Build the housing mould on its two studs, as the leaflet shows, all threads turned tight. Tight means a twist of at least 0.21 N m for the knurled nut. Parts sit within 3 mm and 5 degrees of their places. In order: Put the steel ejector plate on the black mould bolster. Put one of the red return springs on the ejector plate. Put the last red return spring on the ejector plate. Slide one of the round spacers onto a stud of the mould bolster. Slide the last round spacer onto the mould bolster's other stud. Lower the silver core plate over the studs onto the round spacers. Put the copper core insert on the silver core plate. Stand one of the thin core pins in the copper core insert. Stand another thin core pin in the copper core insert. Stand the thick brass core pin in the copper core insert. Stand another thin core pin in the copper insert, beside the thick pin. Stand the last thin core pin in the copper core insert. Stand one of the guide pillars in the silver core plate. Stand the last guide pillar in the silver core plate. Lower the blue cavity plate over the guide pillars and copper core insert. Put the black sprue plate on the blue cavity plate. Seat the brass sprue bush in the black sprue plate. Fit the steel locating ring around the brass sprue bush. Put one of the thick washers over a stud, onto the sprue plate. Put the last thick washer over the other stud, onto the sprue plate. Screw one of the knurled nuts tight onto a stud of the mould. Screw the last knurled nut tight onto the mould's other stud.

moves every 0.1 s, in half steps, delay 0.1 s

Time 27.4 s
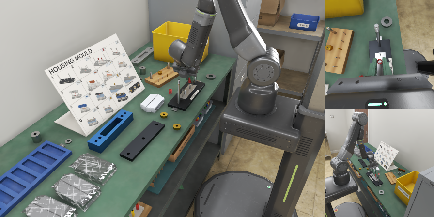C536 R529673546525585547589500453015e534536504

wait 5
R502500499
hold
hold
hold
R500500500
hold
hold
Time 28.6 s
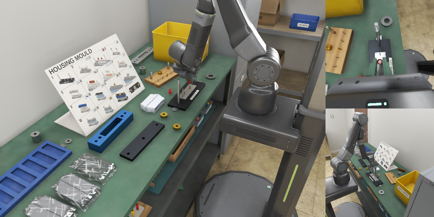C536 R529674546525585547589500454015e533537504

R502498499
hold
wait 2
R503504498
R502508496498502501500
R500510497
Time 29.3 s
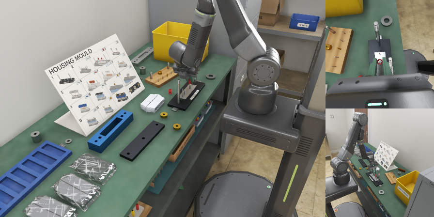C536 R529675545525585547588500453015e533537504

R502510499
R503510500
R503508500
hold
R502500499
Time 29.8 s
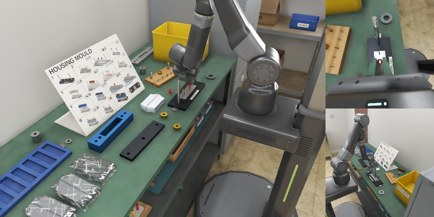C536 R529677545525585546588500453015e530539506

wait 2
R502506499
R502510499
R501514502
R501516502
R502514499
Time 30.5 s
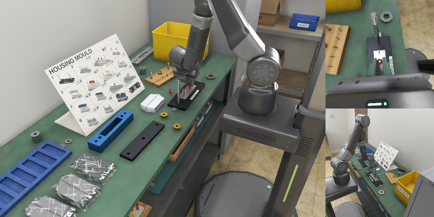C536 R529680545525585546588500453015e527541507

R502508499
hold
hold
R502500499500500500516
hold
hold
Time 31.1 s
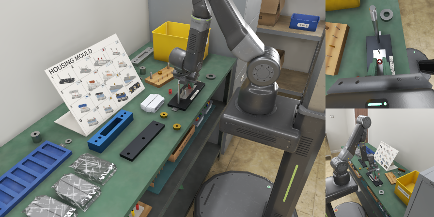C536 R529681545525585547588500453015e526542508

hold
hold
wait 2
R499490496
R495480491
R487472487498500501500
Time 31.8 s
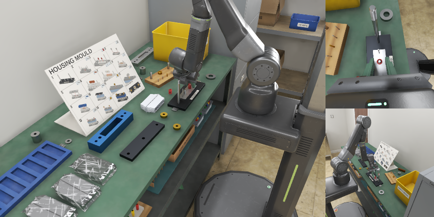C536 R529680544525585546588500453031e528541506

R479468486492500503500
R468476492483500508500
R457490500475500514500
R454502506471500515500
R455508507470500516500
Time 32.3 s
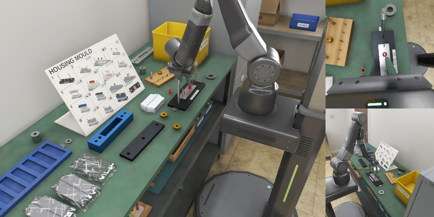C536 R520675543518592533588500453031e535535504

R457514506468500517500
R458518502468500517500
R460520498474500515500
R466518496477500513500
R475512494483500508500
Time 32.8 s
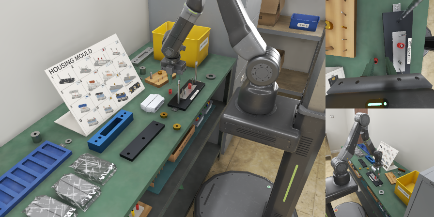C536 R508679543504600507588500453031e534538512

R483508495489500506500
hold
hold
hold
hold
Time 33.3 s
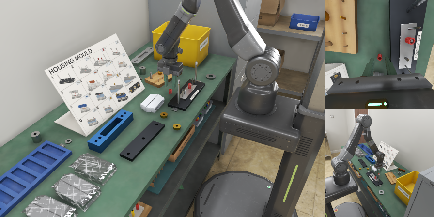C536 R505681543500600500588500453031e533539513

hold
hold
R504500499
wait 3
R502506499
R500514497
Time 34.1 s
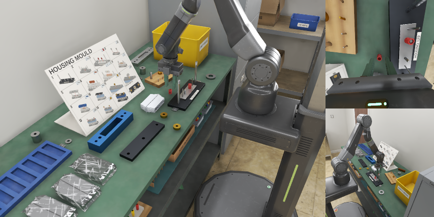C536 R505682543500600500588500453031e532540514

R500524497
R502530499
R502524499
R502514499501498502500
R502506499
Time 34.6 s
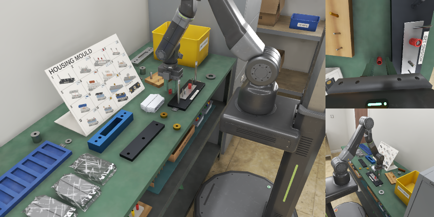C536 R505688542500600500588500453031e527544515

hold
hold
R501498502500500500469
hold
R502500499
hold
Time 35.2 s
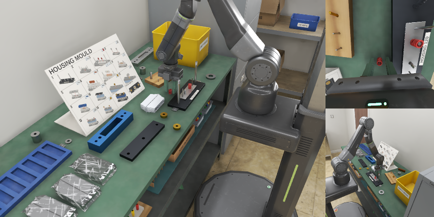C536 R505688543500600500589500454031e527544516

hold
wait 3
R502496499
R503488498
R506480498500496500500
R512472493500486500500
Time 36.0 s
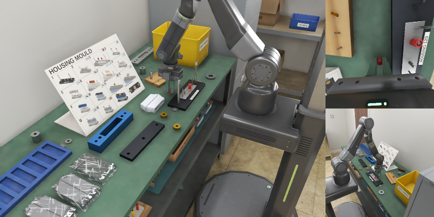C536 R505687542500600500589500454015e529542515

R519468485500478500500
R524466479500470500500
R529468475500466500500
R532472473500464500500
R533476471500464500500
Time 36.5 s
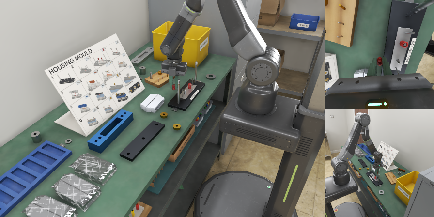C536 R511679538500600500598501478015e538535509

R533482471500468500500
R532486475500474500500
R525490483499482498500
R519494488499490498500
R509498493500496500500
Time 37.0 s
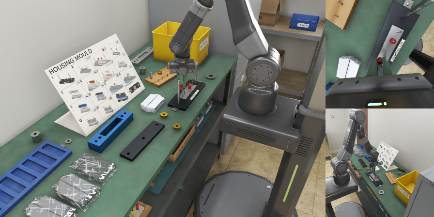C536 R519675531500600500600500502015e544531505

R503498498
hold
hold
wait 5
R510500503
R515500506
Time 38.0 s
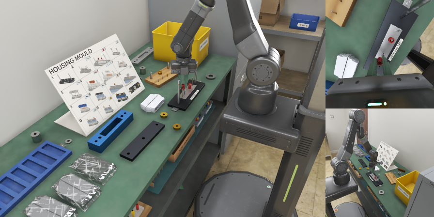C536 R520675531500600500600500504015e544530505

R514500505
R510502503
R506502501
R503502500
hold
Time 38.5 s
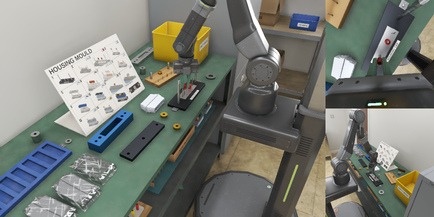C536 R522675532500600500600500503015e544531506

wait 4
R500498500
hold
hold
hold
R502502499
R502506499
R502508499
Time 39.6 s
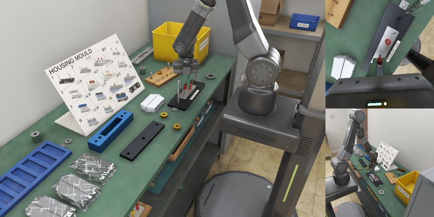C536 R522676532500600500600500503015e544531506

R502508499
R502508499
R500508500
R500506500
R502502499
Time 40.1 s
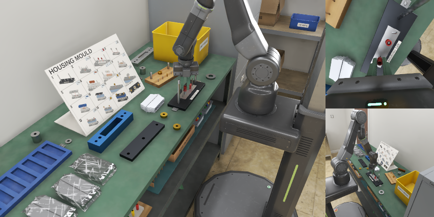C536 R522678532500600500600500503015e541532507

hold
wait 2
R502504499
R502510499
R500514500
R500516500
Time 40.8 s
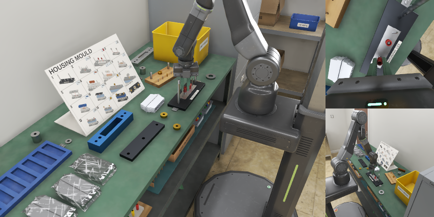C536 R522680532500600500600500503015e539534508

R502512499
R502508499
hold
hold
R502500499500498500516
